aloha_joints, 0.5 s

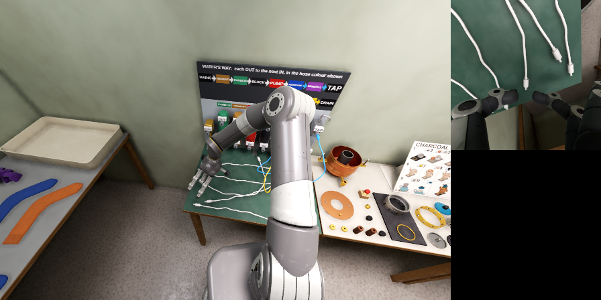R joints 17 54 35 106 -46 32 -106, 580 160 860, 3 20 -98, -73 67 12, 24, tips 0 -25 158, 30 125 157, 0 22 160, -30 124 157. Torso joints 845. Base. Head -8 48. Camera 19 146 1712, 66 -9 -74, -14 -99 0
[0.291, 0.946, 0.615, 1.851, -0.806, 0.562, -1.850, 0.16, 0.000, -0.025, 0.158, 0.030, 0.125, 0.157, 0.000, 0.022, 0.160, -0.030, 0.124, 0.157, 0.845, 0.000, 0.000, 0.000, -0.141, 0.838]

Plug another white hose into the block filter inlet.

[0.246, 1.007, 0.614, 1.778, -0.836, 0.586, -1.906, 0.16, 0.000, -0.025, 0.157, 0.030, 0.125, 0.157, 0.000, 0.022, 0.160, -0.030, 0.125, 0.157, 0.845, 0.000, 0.000, 0.001, -0.141, 0.838]
